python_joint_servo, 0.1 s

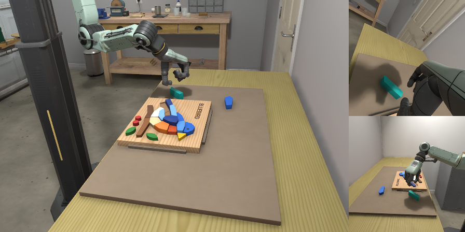R joints 45 1 103 37 -92 -76, 458 -196 93, 6 -4 -100, 82 57 3, 19, tips 22 29 129, 23 81 130, 8 53 90, -13 48 80. Torso joints 823. Base. Camera 390 -1269 509, 5 88 -47, 100 -7 -4
arm.servo_j([0.785, 0.024, 1.795, 0.652, -1.602, -1.318])
arm.gripper.move(0.019)
arm.move_thumb(0.022, 0.029, 0.129)
arm.move_index(0.023, 0.081, 0.130)
arm.move_middle(0.008, 0.053, 0.090)
arm.move_ring(-0.013, 0.048, 0.080)
torso.move(0.823)
base.move(0.000, 0.000, 0.000)

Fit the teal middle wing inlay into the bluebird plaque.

arm.servo_j([0.738, -0.008, 1.813, 0.649, -1.566, -1.217])
arm.gripper.move(0.018)
arm.move_thumb(0.022, 0.028, 0.128)
arm.move_index(0.023, 0.080, 0.130)
arm.move_middle(0.007, 0.053, 0.090)
arm.move_ring(-0.013, 0.048, 0.079)
